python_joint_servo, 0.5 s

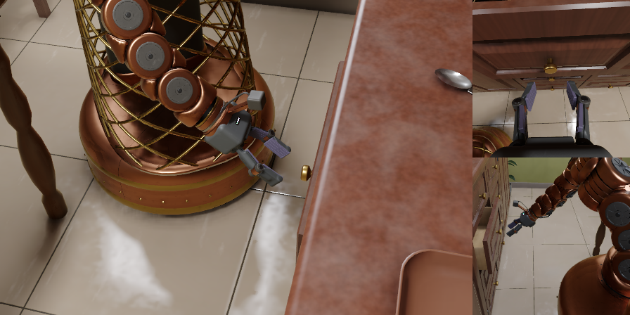R joints -17 20 36 20 34 13 -134, 659 34 580, 45 62 -64, 81 -58 0, 56. Torso joints 417. Camera 1355 -260 1419, -65 21 -74, 35 94 -5
arm.servo_j([-0.294, 0.349, 0.625, 0.354, 0.594, 0.218, -2.332])
arm.gripper.move(0.056)
torso.move(0.417)

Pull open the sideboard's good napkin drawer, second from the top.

arm.servo_j([-0.307, 0.361, 0.596, 0.352, 0.696, 0.221, -2.366])
torso.move(0.418)
